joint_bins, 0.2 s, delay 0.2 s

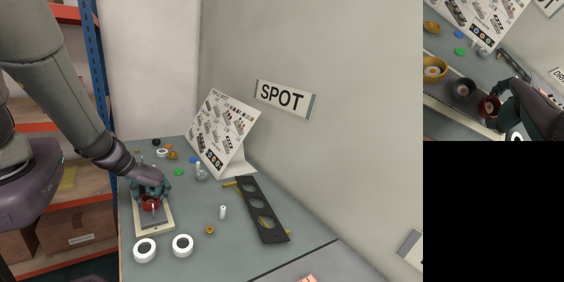R joints 55 47 50 147 27 -43 -53, 365 -2 59, 0 1 -100, 100 -1 0, 45, tips 10 16 124, 24 75 125, 7 77 125, -9 40 59, -21 39 54. Torso joints 701. Base. Camera 320 -479 472, 40 81 -43, 91 -40 7

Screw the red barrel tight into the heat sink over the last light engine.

139 124 124 128 105 151 116 78 131 129 127 128 128 128 128 128 128 127 129 127 128 128 128 128 128 128 128
